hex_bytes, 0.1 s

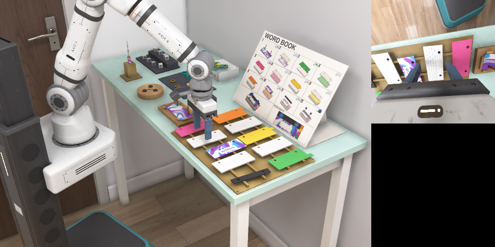R 23 758 1218, 0 100 0, -44 0 90, 64. Base. Camera 810, -2 51 86, 100 4 0

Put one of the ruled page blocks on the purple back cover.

80680D8688008007F271E800800800
